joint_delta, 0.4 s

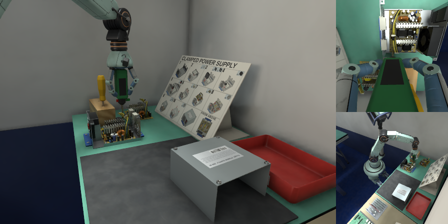R joints -37 17 88 -10 66 -111, 417 286 142, 0 -2 -100, -87 49 -1, 40, tips 0 -28 145, 26 15 146, -21 14 145. Torso joints 93. Base. Camera 247 -522 330, 39 87 -31, 91 -41 1

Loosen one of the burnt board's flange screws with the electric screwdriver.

R501503505501493500486t500529486i464478477m533481478 B500500500
